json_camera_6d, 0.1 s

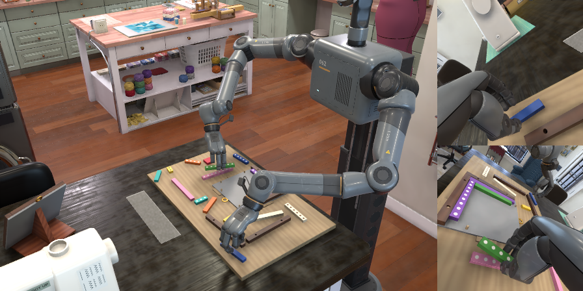R 5 77 1669, 3 87 50, 18 49 -85, 13, tips 17 32 123, 25 61 125, 6 61 124, -13 41 58. L 46 307 1296, -1 87 50, 73 -34 59, 24, tips 17 -26 124, 25 -67 125, 6 -67 125, -13 -40 67. Base. Camera 997, -2 -85 -52
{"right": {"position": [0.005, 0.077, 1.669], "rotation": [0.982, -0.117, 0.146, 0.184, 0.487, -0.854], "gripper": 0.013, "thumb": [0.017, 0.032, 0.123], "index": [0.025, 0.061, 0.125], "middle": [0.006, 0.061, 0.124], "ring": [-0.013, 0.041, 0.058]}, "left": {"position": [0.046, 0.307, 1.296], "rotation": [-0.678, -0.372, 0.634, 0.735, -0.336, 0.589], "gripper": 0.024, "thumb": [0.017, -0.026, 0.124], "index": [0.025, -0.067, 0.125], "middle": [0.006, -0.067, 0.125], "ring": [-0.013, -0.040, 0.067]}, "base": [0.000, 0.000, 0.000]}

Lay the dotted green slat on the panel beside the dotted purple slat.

{"right": {"position": [0.025, 0.083, 1.659], "rotation": [0.999, -0.036, 0.012, 0.028, 0.499, -0.866], "gripper": 0.000, "thumb": [0.018, 0.041, 0.121], "index": [0.024, 0.055, 0.123], "middle": [0.006, 0.056, 0.122], "ring": [-0.013, 0.041, 0.057]}, "left": {"position": [0.046, 0.307, 1.296], "rotation": [-0.678, -0.372, 0.634, 0.735, -0.336, 0.590], "gripper": 0.024, "thumb": [0.017, -0.027, 0.124], "index": [0.025, -0.067, 0.125], "middle": [0.006, -0.068, 0.125], "ring": [-0.013, -0.040, 0.066]}, "base": [0.000, 0.000, 0.000]}
